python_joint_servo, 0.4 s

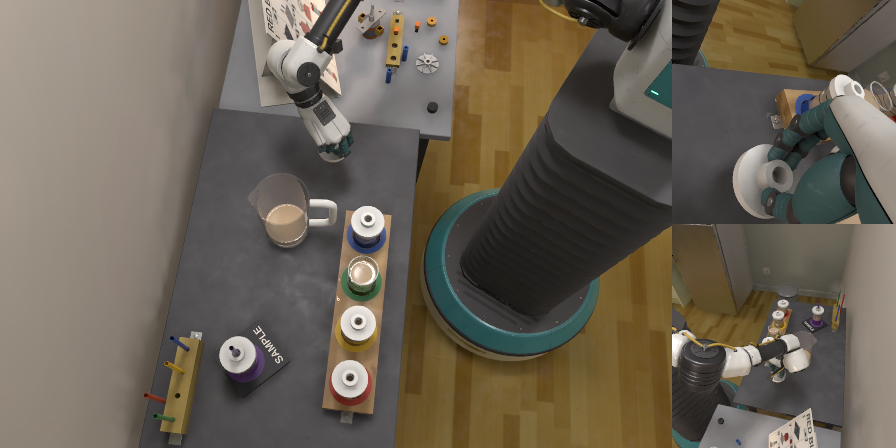R joints -27 84 86 127 -64 -101, 275 -507 120, 0 -1 -100, 22 98 0, 21, tips 15 27 124, 24 63 125, 6 64 125, -10 43 56, -22 42 51. Torso joints 444. Base. Camera 791 -155 1275, -30 -20 -93, -56 83 0
arm.servo_j([-0.463, 1.470, 1.502, 2.220, -1.111, -1.760])
arm.gripper.move(0.021)
arm.move_thumb(0.015, 0.027, 0.124)
arm.move_index(0.024, 0.063, 0.125)
arm.move_middle(0.006, 0.064, 0.125)
arm.move_ring(-0.010, 0.043, 0.056)
arm.move_little(-0.022, 0.042, 0.051)
torso.move(0.444)
base.move(0.000, 0.000, 0.000)

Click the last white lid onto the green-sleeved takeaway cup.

arm.servo_j([-0.234, 1.359, 1.726, 1.971, -1.215, -1.432])
arm.gripper.move(0.006)
arm.move_thumb(0.017, 0.038, 0.121)
arm.move_index(0.022, 0.056, 0.123)
arm.move_middle(0.006, 0.061, 0.124)
arm.move_little(-0.021, 0.041, 0.051)
